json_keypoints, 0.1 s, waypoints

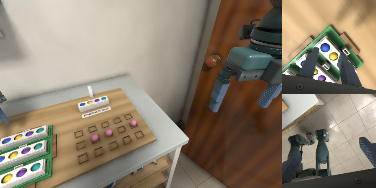R 323 -258 256, 0 0 -100, 0 -100 0, 110. L 463 416 117, 2 4 -100, 82 -57 0, 38. Base. Camera 116 -10 450, 81 -10 -58, -12 -99 0
{"right": {"points": [323.2, -258.3, 375.6, 323.2, -193.3, 255.6, 323.2, -323.3, 255.5]}, "left": {"points": [460.3, 411.9, 236.9, 486.4, 399.8, 116.9, 439.0, 432.6, 117.1]}, "base": [0.0, 0.0, 0.000]}

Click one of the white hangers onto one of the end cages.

{"right": {"points": [323.5, -258.2, 375.8, 323.5, -193.1, 255.8, 323.5, -323.1, 255.8]}, "left": {"points": [458.0, 429.7, 245.6, 475.6, 407.0, 125.6, 453.1, 460.0, 126.1]}, "base": [0.2, -0.4, -0.001]}
